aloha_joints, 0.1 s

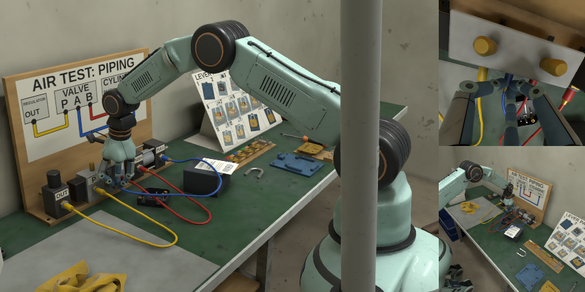R joints -3 52 68 -1 45 108, 652 39 59, 15 0 -99, -24 -97 -4, 3, tips 0 -18 142, 3 1 147, -6 1 147. Torso joints 280. Base. Camera -247 815 676, 53 -75 -40, -81 -58 2
[-0.060, 0.901, 1.180, -0.023, 0.777, 1.888, 0.02, 0.000, -0.018, 0.142, 0.003, 0.001, 0.147, -0.006, 0.001, 0.147, 0.280, 0.000, 0.000, 0.000]

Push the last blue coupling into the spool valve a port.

[-0.062, 0.905, 1.177, -0.028, 0.779, 1.896, 0.15, 0.000, -0.042, 0.141, 0.007, 0.004, 0.146, -0.007, 0.004, 0.147, 0.280, 0.000, 0.000, 0.000]
